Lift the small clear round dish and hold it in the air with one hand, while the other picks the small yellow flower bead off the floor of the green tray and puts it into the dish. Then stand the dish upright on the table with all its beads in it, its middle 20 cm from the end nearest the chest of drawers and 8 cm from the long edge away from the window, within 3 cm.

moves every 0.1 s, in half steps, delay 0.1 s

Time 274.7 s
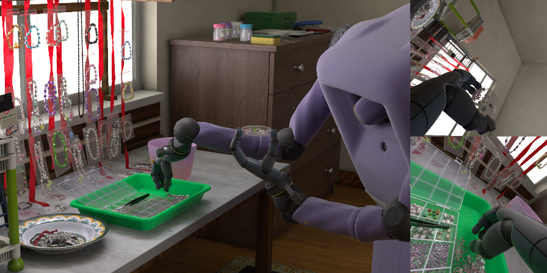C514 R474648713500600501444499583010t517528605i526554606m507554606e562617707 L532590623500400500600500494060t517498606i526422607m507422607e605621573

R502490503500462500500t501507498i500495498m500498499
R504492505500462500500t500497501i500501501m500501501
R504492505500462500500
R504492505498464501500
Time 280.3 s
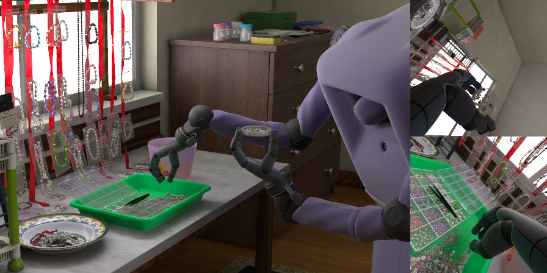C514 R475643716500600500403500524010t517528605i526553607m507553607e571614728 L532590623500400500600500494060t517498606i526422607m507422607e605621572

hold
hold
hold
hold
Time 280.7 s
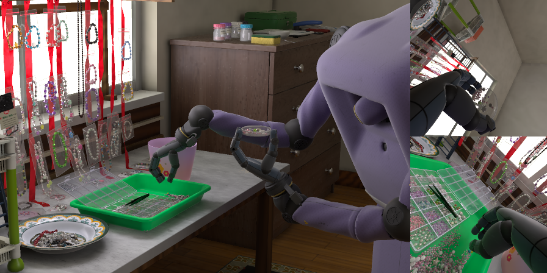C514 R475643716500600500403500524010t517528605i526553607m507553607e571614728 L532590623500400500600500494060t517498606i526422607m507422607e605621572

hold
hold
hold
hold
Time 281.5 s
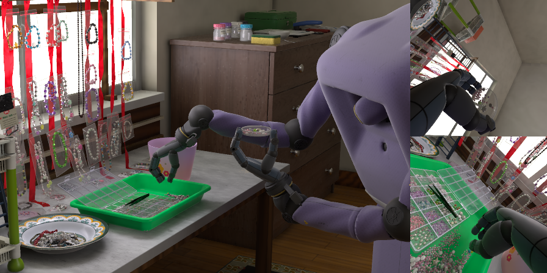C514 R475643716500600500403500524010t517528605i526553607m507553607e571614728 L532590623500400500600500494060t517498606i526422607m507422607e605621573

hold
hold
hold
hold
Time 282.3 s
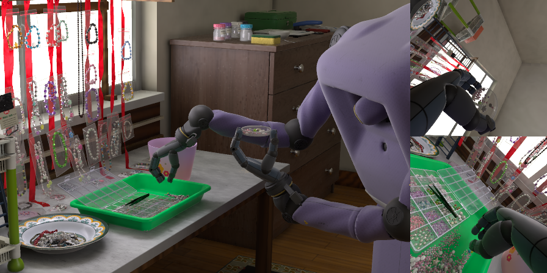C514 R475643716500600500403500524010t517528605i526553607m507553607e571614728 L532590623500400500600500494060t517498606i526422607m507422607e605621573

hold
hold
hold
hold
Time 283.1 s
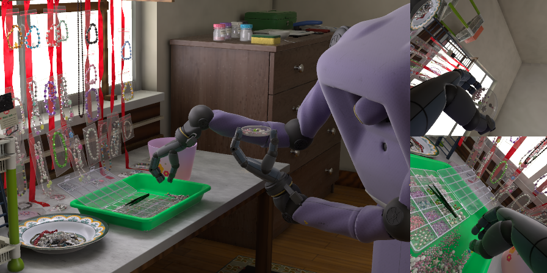C514 R475643716500600500403500524010t517528605i526553607m507553607e571614728 L532590623500400500600500494060t517498606i526422607m507422607e605621572

hold
hold
hold
hold
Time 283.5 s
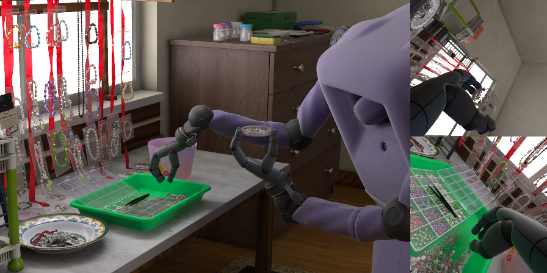C514 R475643716500600500403500524010t517528605i526553607m507553607e571614728 L532590623500400500600500494060t517498606i526422607m507422607e605621573

hold
hold
hold
hold
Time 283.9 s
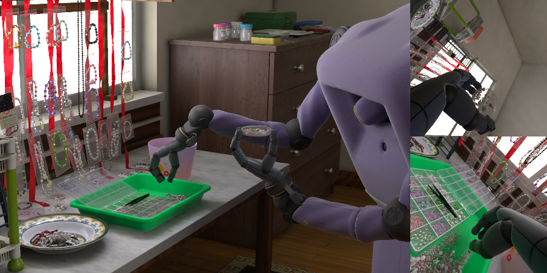C514 R475643716500600500403500524010t517528605i526553607m507553607e571614728 L532590623500400500600500494060t517498606i526422607m507422607e605621573

hold
hold
hold
hold
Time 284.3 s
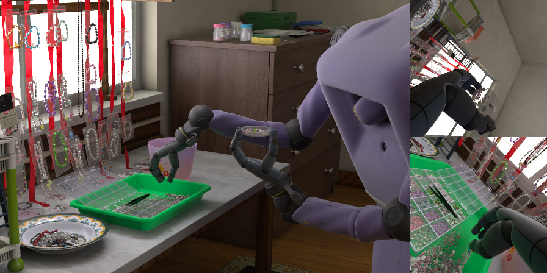C514 R475643716500600500403500524010t517528605i526553607m507553607e571614728 L532590623500400500600500494060t517498606i526422607m507422607e605621572

hold
hold
hold
hold
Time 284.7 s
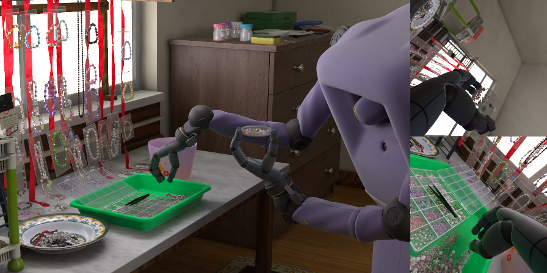C514 R475643716500600500403500524010t517528605i526553607m507553607e571614728 L532590623500400500600500494060t517498606i526422607m507422607e605621573

hold
hold
hold
hold
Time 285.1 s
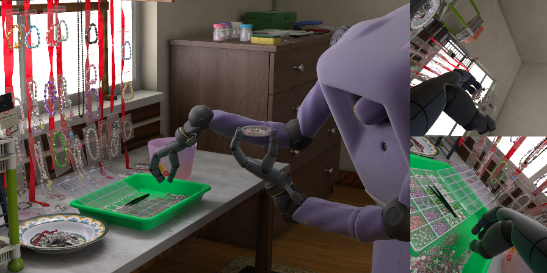C514 R475643716500600500403500524010t517528605i526553607m507553607e571614728 L532590623500400500600500494060t517498606i526422607m507422607e605621572

hold
hold
hold
R501504504500494500500
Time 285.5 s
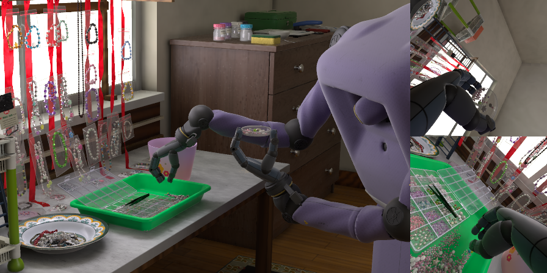C514 R475643716500600500403500524010t517528605i526553607m507553607e571614728 L532590623500400500600500494060t517498606i526422607m507422607e605621572

R497508510500488500500
R495514516500482500500
R493516518500478500500
R495518519500478500500
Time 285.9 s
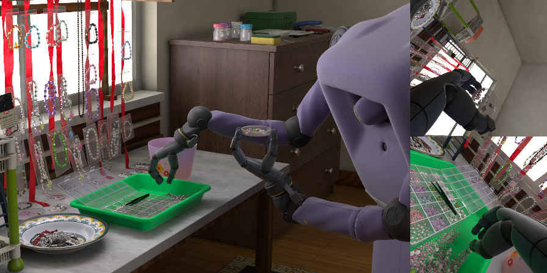C514 R474646718500600500401500513010t517528605i526553607m507553607e571613731 L532590623500400500600500494060t517498606i526422607m507422607e605621573

R496518518500480500500
R500520513500486500500
R503522508
R504518502
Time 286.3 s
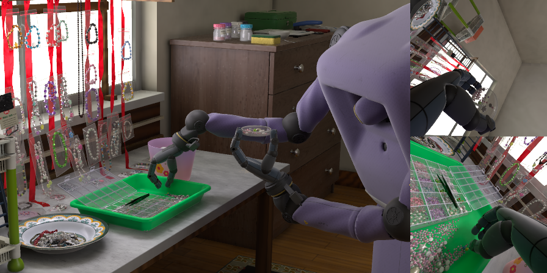C514 R473650722501600500400501501010t517528605i526553607m507553607e571611734 L532590623500400500600500494060t517498606i526422607m507422607e605621572

R506514501
hold
hold
hold
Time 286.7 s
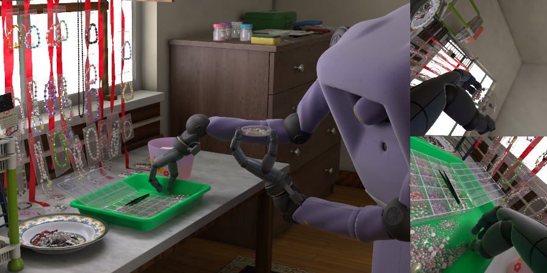C514 R474652722501600500400501501010t517528605i526553607m507553607e571611734 L532590623500400500600500494060t517498606i526422607m507422607e605621572

hold
hold
R500500497
hold
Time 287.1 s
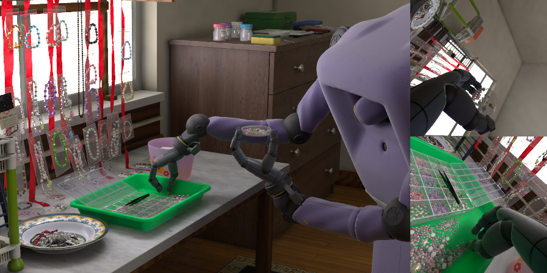C514 R474652722501600500400501501010t517528605i526553607m507553607e571611734 L532590623500400500600500494060t517498606i526422607m507422607e605621572

hold
hold
hold
hold
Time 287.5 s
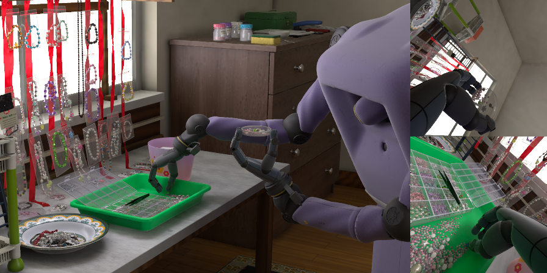C514 R474652722501600500400501501010t517528605i526553607m507553607e571611734 L532590623500400500600500494060t517498606i526422607m507422607e605621572

hold
hold
hold
hold
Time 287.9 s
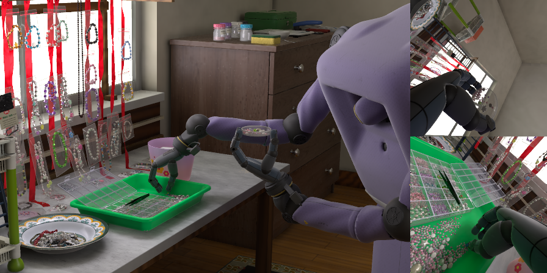C514 R474652722501600500400501501010t517528605i526553607m507553607e571611734 L532590623500400500600500494060t517498606i526422607m507422607e605621572

hold
hold
R501502502500500503500
R501504502
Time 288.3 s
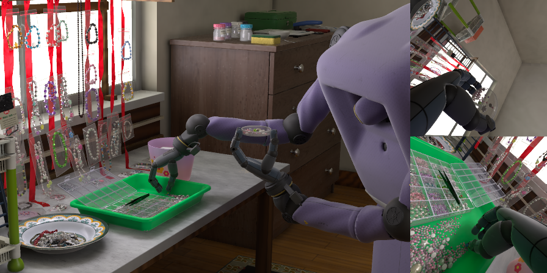C514 R474652722500600500400500501010t517528605i526553607m507553607e571611734 L532590623500400500600500494060t517498606i526422607m507422607e605621572

R503506500
R502504499
R499502498
R497500500
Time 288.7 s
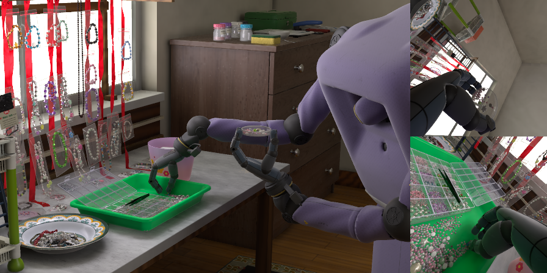C514 R474653722500600500400500501010t517528605i526553607m507553607e572612734 L532590623500400500600500494060t517498606i526422607m507422607e605621572

R496500501
R494500499
R494500499500498500500
R492500499
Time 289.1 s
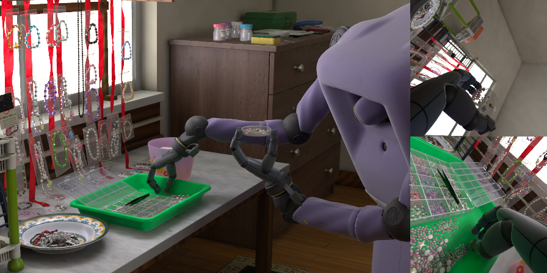C514 R473653722500600500400500501010t517528605i526553607m507553607e571611733 L532590623500400500600500494060t517498606i526422607m507422607e605621572

R490500500500498500500
R492500499t499499500
R490500500501498502500
R487500500
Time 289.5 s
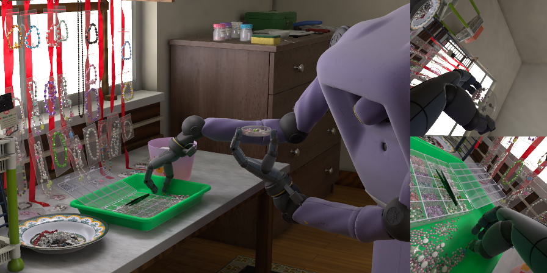C514 R470653722500600500400500499010t517527605i526553607m507553607e569611733 L532590623500400500600500494060t517498606i526422607m507422607e605621572

R486500498500498500500
R488500497
R489500498500498500500t500501500
R489500498
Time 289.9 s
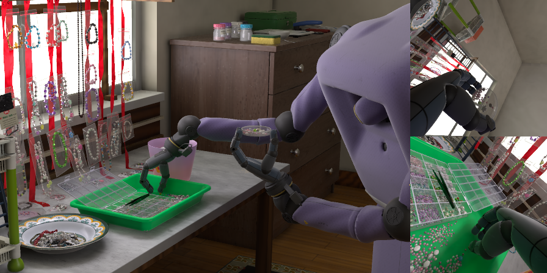C514 R467653722500600500400500498011t516526606i526553607m507553607e566610732 L532590623500400500600500494060t517498606i526422607m507422607e605621572

R489500498500498500500t501501500
R489500498
R492500499501498502500
R494500499
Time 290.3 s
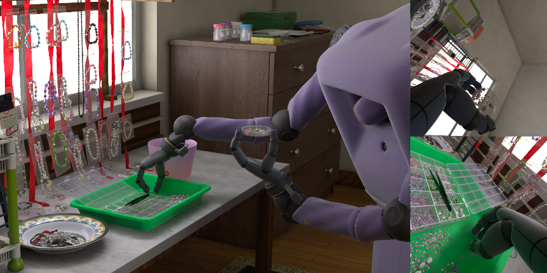C514 R465653722500600500400500497010t517527606i526553607m507553607e563608731 L532590623500400500600500494060t517498606i526422607m507422607e605621572

R496500498500498500500
R496500498
R498500501500498500500t500501500
hold
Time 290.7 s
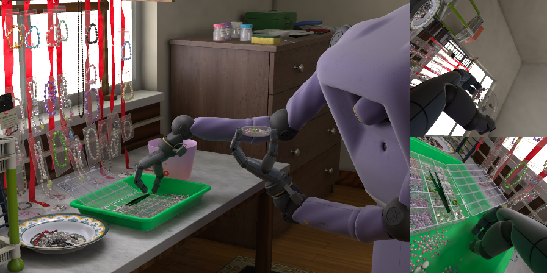C514 R463653721500600500400500495010t517527606i526553607m507553607e561608730 L532590623500400500600500494060t517498606i526422607m507422607e605621572

hold
R502500499
hold
hold
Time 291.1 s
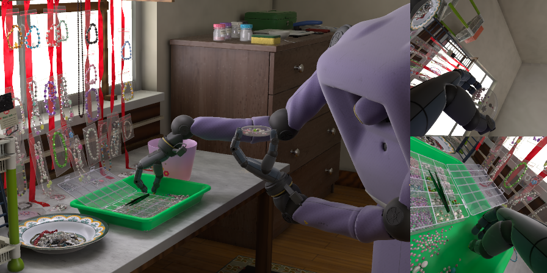C514 R463653722500600500400500495010t517528606i526553607m507553607e561608730 L532590623500400500600500494060t517498606i526422607m507422607e605621572

hold
hold
hold
Rt499500500
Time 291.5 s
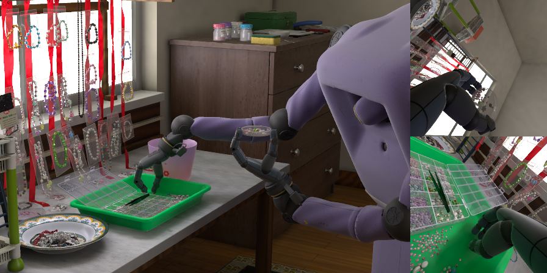C514 R463653722500600500400500495010t517528606i526553607m507553607e561608730 L532590623500400500600500494060t517498606i526422607m507422607e605621572

hold
hold
R504492499
R506484498500502500500t500499500
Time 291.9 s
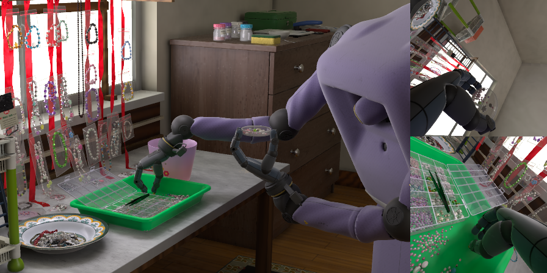C514 R464653722500600500400500495010t516528606i526553607m507553607e561608730 L532590623500400500600500494060t517498606i526422607m507422607e605621572

R508476501500514500500
R513472500500528500500
R514470499500536500500
R513470500501538502500
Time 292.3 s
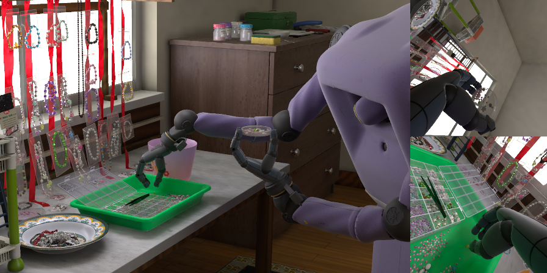C514 R465649722500600500400500505010t516527606i526553607m507553607e563609731 L532590623500400500600500494060t517498606i526422607m507422607e605621572

R511476502501530502500
R508484501500520500500
R506492501500510500500
R502496499500504500500
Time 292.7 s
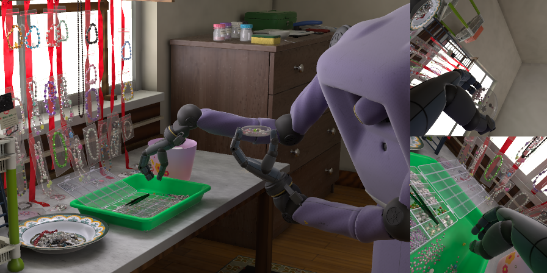C514 R467644722499600500404499528011t516527606i526553607m507553607e565611728 L532590623500400500600500494060t517498606i526422607m507422607e605621572

R502500499
hold
hold
hold
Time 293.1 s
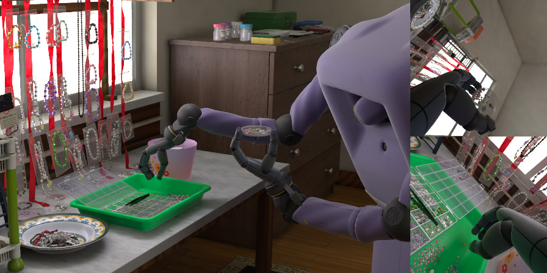C514 R467643722499600500404499529011t516527606i526553607m507553607e564611728 L532590623500400500600500494060t517498606i526422607m507422607e605621572

hold
R502502499
hold
hold
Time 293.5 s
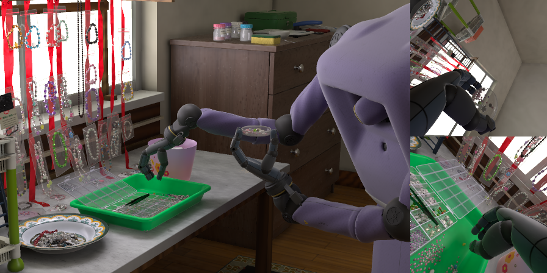C514 R467644722499600500404499529011t516527606i526553607m507553607e564611728 L532590623500400500600500494060t517498606i526422607m507422607e605621573

hold
hold
hold
hold
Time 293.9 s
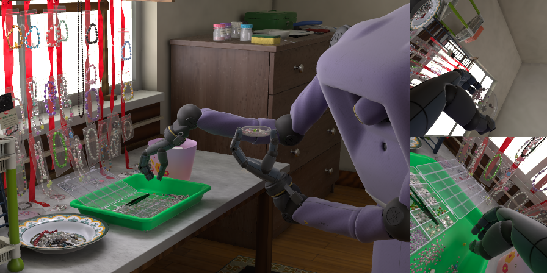C514 R467644722499600500404499529011t516527606i526553607m507553607e564611728 L532590623500400500600500494060t517498606i526422607m507422607e605621572

hold
hold
hold
hold
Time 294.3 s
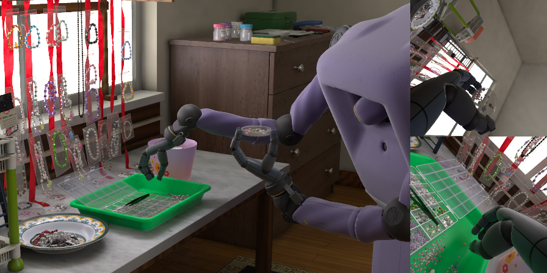C514 R467644722499600500404499529011t516527606i526553607m507553607e564611728 L532590623500400500600500494060t517498606i526422607m507422607e605621572

hold
hold
hold
hold
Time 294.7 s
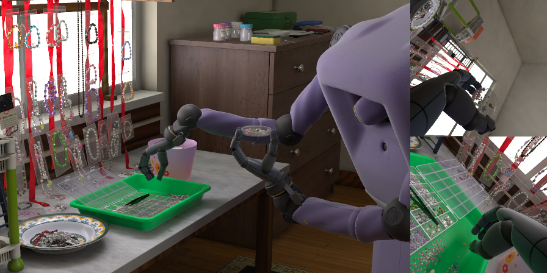C514 R467644722499600500404499529011t516527606i526553607m507553607e564611728 L532590623500400500600500494060t517498606i526422607m507422607e605621572

hold
hold
hold
hold
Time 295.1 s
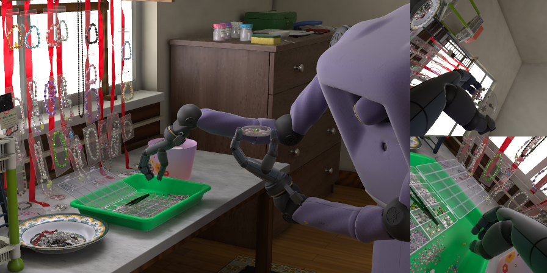C514 R467644722499600500404499529011t516527606i526553607m507553607e564611728 L532590623500400500600500494060t517498606i526422607m507422607e605621572

hold
hold
hold
hold
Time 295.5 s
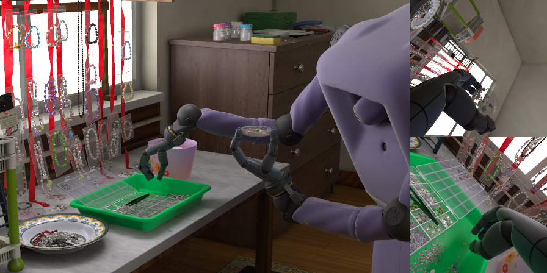C514 R467644722499600500404499529011t516527606i526553607m507553607e564611728 L532590623500400500600500494060t517498606i526422607m507422607e605621572

hold
hold
hold
hold
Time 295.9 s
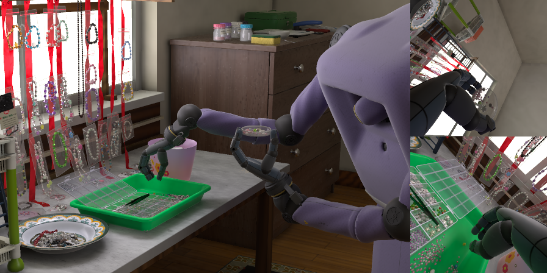C514 R467644722499600500404499529011t516527606i526553607m507553607e564611728 L532590623500400500600500494060t517498606i526422607m507422607e605621572

hold
hold
hold
hold
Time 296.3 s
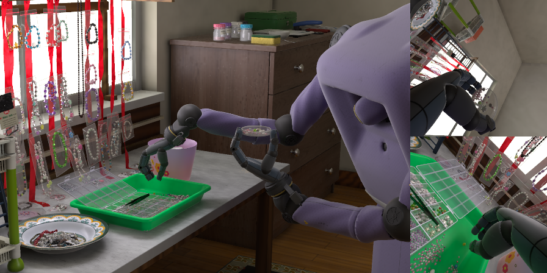C514 R467644722499600500404499529011t516527606i526553607m507553607e564611728 L532590623500400500600500494060t517498606i526422607m507422607e605621572

hold
hold
hold
hold
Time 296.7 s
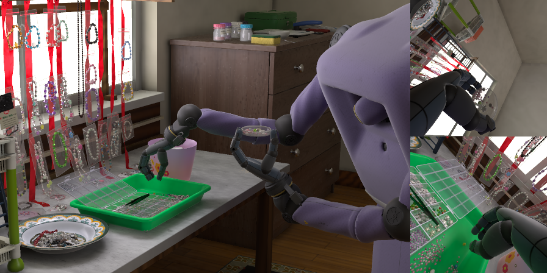C514 R467644722499600500404499529011t516527606i526553607m507553607e564611728 L532590623500400500600500494060t517498606i526422607m507422607e605621572

hold
hold
hold
hold
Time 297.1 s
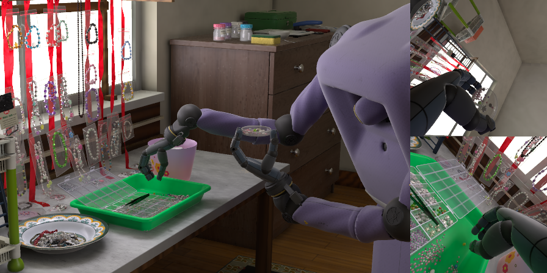C514 R467644722499600500404499529011t516527606i526553607m507553607e564611728 L532590623500400500600500494060t517498606i526422607m507422607e605621572

hold
hold
hold
hold
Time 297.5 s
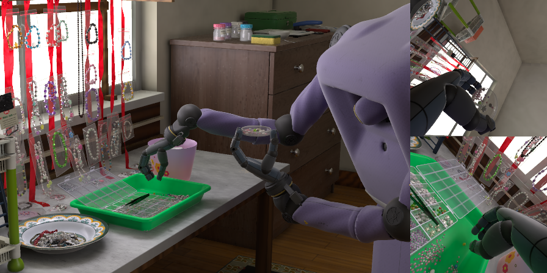C514 R467644722499600500404499529011t516527606i526553607m507553607e564611728 L532590623500400500600500494060t517498606i526422607m507422607e605621572

hold
hold
hold
hold
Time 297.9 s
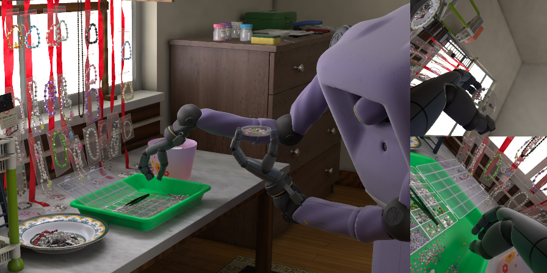C514 R467644722499600500404499529011t516527606i526553607m507553607e564611728 L532590623500400500600500494060t517498606i526422607m507422607e605621572

hold
hold
R502502496500492500500
R502506496500484500500
